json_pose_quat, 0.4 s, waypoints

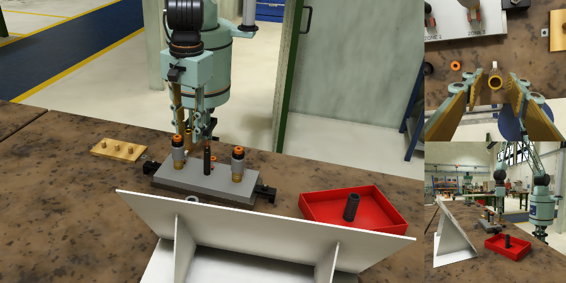R 644 202 70, 0 0 -100, -24 -97 0, 46. Camera 1493 550 624, -80 -26 -54, -32 95 1
{"arm": {"position": [0.644, 0.202, 0.070], "rotation": [0.000, 0.993, -0.121, -0.001], "gripper": 0.046}}

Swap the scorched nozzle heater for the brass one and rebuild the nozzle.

{"arm": {"rotation": [0.000, 0.993, -0.116, -0.001], "gripper": 0.006}}
